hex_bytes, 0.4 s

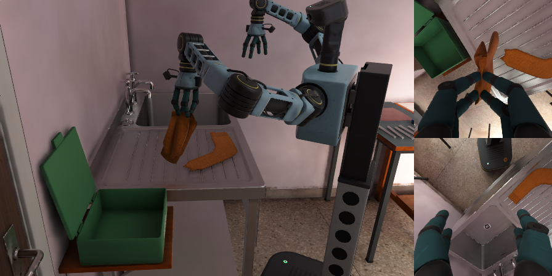R 225 273 1623, -1 100 -1, -64 -1 -77, 112, tips 19 -66 131, 19 66 131, -19 66 131, -19 -66 131. L -69 378 1086, -8 99 -14, 45 16 88, 0, tips 18 7 131, 19 -10 131, -19 -14 130, -19 2 130. Base. Camera 683, 0 40 92, 100 -1 0

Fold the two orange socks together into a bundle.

8028047FF8008008000008008008008008008008008008008008008006C390790E9348097BCFFF800800800800800800800800800800800800800800800
